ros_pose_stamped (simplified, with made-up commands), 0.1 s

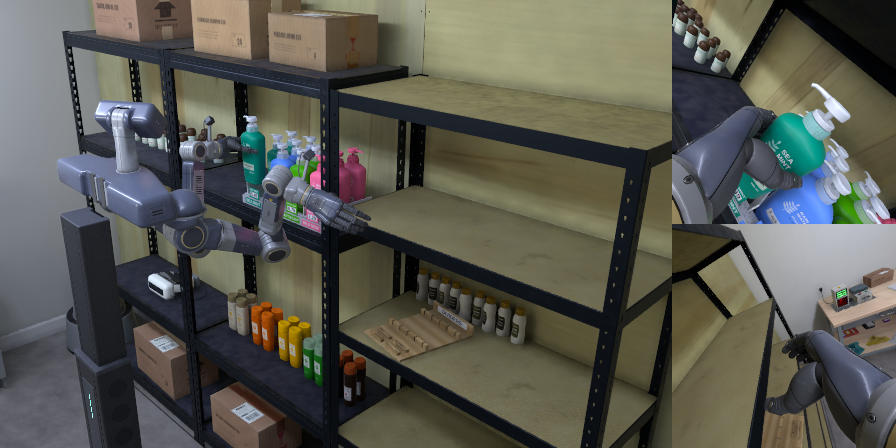R 424 -550 486, 83 -28 -48, -32 -95 0, 77, tips 15 0 124, 21 93 125, 4 92 126, -13 93 122, -27 93 108. L 538 92 525, 86 -47 -22, -48 -88 -1, 79, tips 13 0 124, 21 -93 125, 4 -95 125, -13 -96 122, -28 -91 109. Base. Camera -784 -1785 1139, 63 69 -37, 74 -67 0
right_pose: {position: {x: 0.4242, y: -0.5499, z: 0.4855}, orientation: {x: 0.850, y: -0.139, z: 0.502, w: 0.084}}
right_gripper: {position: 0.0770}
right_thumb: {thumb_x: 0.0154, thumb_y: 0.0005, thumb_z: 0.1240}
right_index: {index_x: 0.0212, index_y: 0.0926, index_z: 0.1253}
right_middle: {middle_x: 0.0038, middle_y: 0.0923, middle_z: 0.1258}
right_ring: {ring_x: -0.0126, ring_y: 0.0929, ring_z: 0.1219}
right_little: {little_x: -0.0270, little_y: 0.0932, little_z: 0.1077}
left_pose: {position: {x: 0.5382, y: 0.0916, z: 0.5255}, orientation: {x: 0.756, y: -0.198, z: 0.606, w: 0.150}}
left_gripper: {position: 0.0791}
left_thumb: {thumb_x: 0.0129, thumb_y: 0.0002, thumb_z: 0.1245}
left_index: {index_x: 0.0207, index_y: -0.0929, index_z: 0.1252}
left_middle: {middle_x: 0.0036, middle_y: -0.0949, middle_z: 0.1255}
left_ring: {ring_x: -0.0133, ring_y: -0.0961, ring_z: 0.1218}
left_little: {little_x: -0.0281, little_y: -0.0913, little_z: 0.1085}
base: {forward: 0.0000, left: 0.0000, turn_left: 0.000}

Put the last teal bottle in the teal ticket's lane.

right_pose: {position: {x: 0.4240, y: -0.5496, z: 0.4856}, orientation: {x: 0.850, y: -0.139, z: 0.502, w: 0.084}}
right_gripper: {position: 0.0773}
right_thumb: {thumb_x: 0.0156, thumb_y: 0.0003, thumb_z: 0.1241}
right_index: {index_x: 0.0212, index_y: 0.0931, index_z: 0.1252}
right_middle: {middle_x: 0.0038, middle_y: 0.0932, middle_z: 0.1258}
right_ring: {ring_x: -0.0126, ring_y: 0.0935, ring_z: 0.1218}
right_little: {little_x: -0.0272, little_y: 0.0947, little_z: 0.1075}
left_pose: {position: {x: 0.5576, y: 0.0916, z: 0.5218}, orientation: {x: 0.756, y: -0.198, z: 0.606, w: 0.151}}
left_gripper: {position: 0.0642}
left_thumb: {thumb_x: 0.0189, thumb_y: -0.0458, thumb_z: 0.1175}
left_index: {index_x: 0.0200, index_y: -0.0683, index_z: 0.1241}
left_middle: {middle_x: 0.0042, middle_y: -0.0842, middle_z: 0.1252}
left_ring: {ring_x: -0.0118, ring_y: -0.0894, ring_z: 0.1221}
left_little: {little_x: -0.0271, little_y: -0.0903, little_z: 0.1085}
base: {forward: -0.0002, left: -0.0002, turn_left: 0.000}
